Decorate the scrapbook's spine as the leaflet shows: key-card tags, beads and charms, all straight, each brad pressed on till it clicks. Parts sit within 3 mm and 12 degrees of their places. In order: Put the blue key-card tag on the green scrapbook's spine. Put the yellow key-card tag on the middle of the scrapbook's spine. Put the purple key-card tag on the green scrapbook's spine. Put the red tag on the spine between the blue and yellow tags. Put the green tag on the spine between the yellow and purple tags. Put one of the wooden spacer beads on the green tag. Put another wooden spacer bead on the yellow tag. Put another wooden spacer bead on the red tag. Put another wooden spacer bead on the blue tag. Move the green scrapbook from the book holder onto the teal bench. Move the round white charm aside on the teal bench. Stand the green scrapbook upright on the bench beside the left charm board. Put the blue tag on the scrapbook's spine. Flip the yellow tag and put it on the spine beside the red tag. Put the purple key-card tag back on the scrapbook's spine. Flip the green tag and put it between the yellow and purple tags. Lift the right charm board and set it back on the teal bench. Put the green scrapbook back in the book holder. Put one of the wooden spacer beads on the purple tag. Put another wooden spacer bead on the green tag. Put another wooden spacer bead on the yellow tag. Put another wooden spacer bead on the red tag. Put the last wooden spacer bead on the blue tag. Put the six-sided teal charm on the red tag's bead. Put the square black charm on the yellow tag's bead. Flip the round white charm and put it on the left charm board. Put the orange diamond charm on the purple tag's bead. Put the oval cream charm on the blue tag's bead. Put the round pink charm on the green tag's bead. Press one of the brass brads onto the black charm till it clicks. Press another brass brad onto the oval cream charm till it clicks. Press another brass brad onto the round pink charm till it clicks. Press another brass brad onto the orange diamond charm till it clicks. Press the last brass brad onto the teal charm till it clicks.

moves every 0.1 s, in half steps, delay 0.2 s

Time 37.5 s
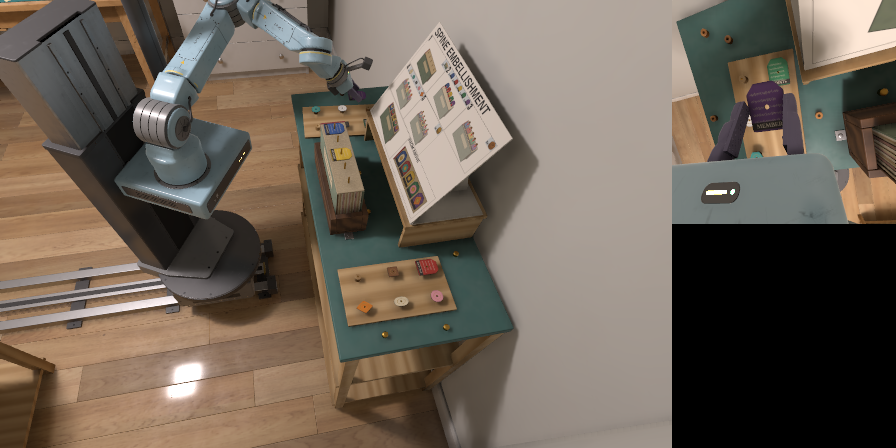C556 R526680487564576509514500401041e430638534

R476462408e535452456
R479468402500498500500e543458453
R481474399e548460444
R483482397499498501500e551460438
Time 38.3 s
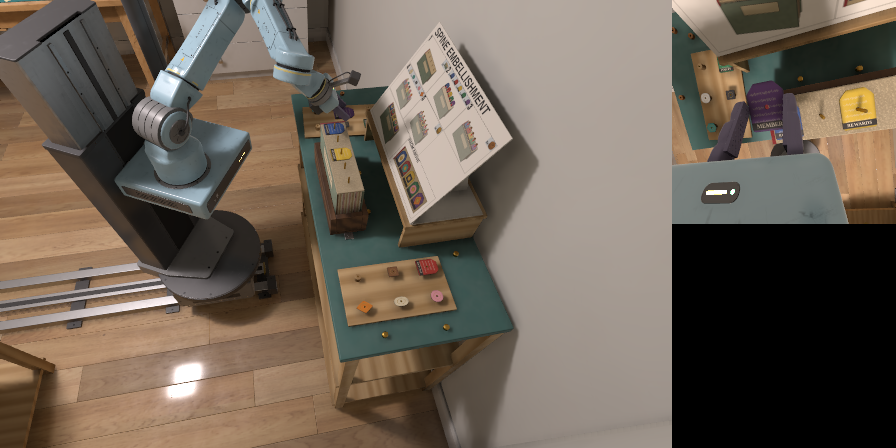C556 R516665445563577511517500401041e446617512

R492500396500498500500e554480411
R491502397e551484409
R490502399e547486407
R489504406e540490412
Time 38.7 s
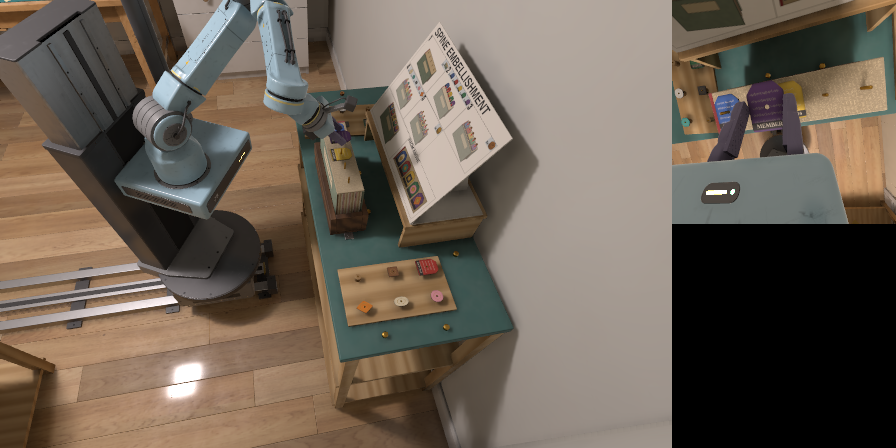C556 R514665423563576512518500402041e459612494

R491506418e533496422
R494506432499498501500e525500434
R495508455e518504454
R497510470500500500500e513506471
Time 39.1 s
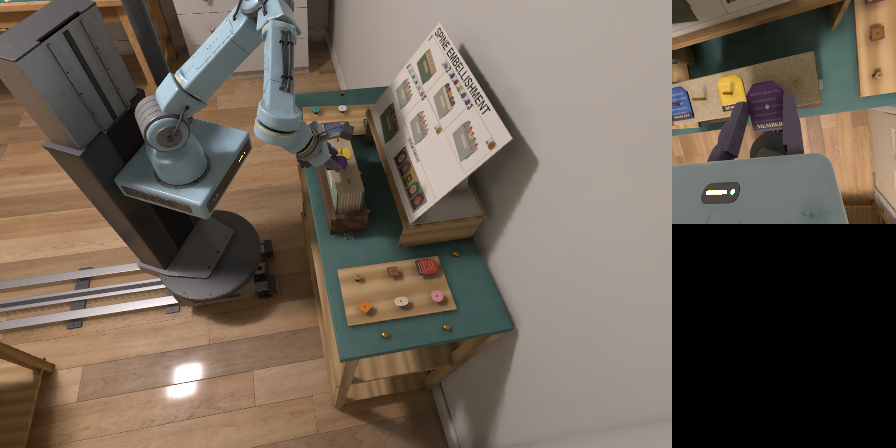C556 R511666402564576512519500402041e468610475

R498506487
R500502497
hold
hold
